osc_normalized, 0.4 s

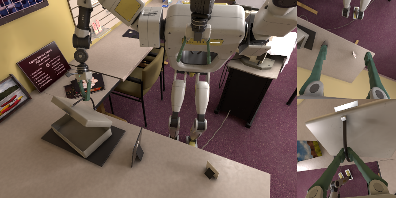R 384 -639 249, 49 8 -87, -35 -90 -27, 1. L 351 -48 539, 0 0 -100, 0 100 0, 124. Camera 1147 -121 1035, -71 -13 -69, -15 99 -3

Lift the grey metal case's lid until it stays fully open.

[-0.249, 0.145, -0.030, -0.208, -0.366, 0.021, 1.00, 0.000, 0.000, 0.000, 0.000, 0.000, 0.000, -1.00]
